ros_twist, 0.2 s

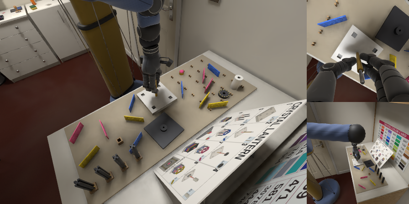R 642 -317 975, 4 -5 -100, 24 -97 6, 4, tips 0 -15 176, 15 14 178, -15 10 178. Base. Camera 952 -676 1472, -41 45 -79, 80 60 -7

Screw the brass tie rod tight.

twist: {linear: {x: -0.001, y: -0.001, z: -0.002}, angular: {x: 0.00, y: 0.00, z: 0.00}}
gripper: {position: 0.000}
thumb: {thumb_x: 0.000, thumb_y: 0.012, thumb_z: -0.006}
index: {index_x: 0.000, index_y: 0.002, index_z: -0.005}
middle: {middle_x: 0.000, middle_y: -0.002, middle_z: -0.007}
cmd_vel: {linear: {x: 0.000, y: 0.000}, angular: {z: 0.00}}
